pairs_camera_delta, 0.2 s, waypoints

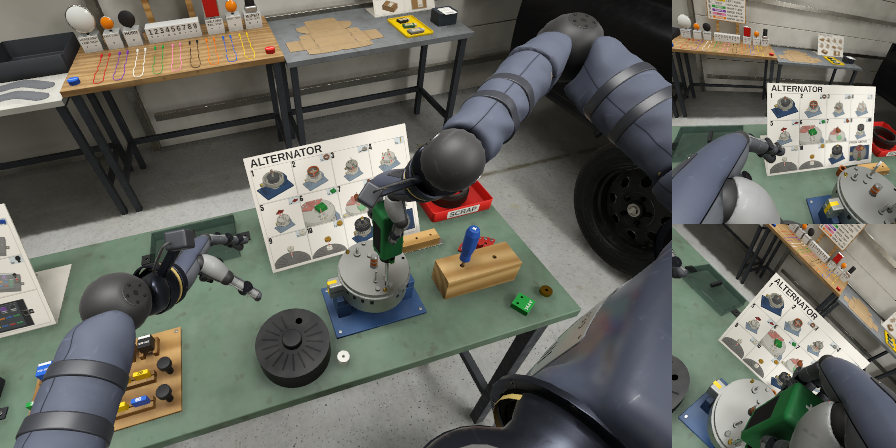R 85 5 654, 4 71 70, -45 -61 65, 35, tips 18 22 124, 21 72 125, 3 72 125, -13 67 121, -28 68 109. L -149 71 641, 69 29 67, 36 65 -66, 96, tips 15 12 123, 24 -106 124, 6 -106 125, -10 -40 66, -22 -39 59. Base. Camera 804, -4 -70 -71

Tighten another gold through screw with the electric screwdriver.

R: position x=+3 y=+3 z=+3 rotation rx=-0.2 ry=-0.2 rz=+0.2 grip=-15 thumb thumb_x=+1 thumb_y=+40 thumb_z=-16 index index_x=-1 index_y=-24 index_z=-8 middle middle_x=+1 middle_y=-12 middle_z=-4 ring ring_x=+2 ring_y=-5 ring_z=-1 little little_x=+0 little_y=+0 little_z=+0 | L: position x=+1 y=+0 z=-1 rotation rx=+0.2 ry=+0.1 rz=-0.2 thumb thumb_x=+0 thumb_y=-1 thumb_z=+0 index index_x=+0 index_y=+0 index_z=+0 middle middle_x=+0 middle_y=-1 middle_z=+0 ring ring_x=+0 ring_y=+0 ring_z=-1 little little_x=+1 little_y=+1 little_z=-1 | base forward=+0 left=+0 turn_left=+0.0
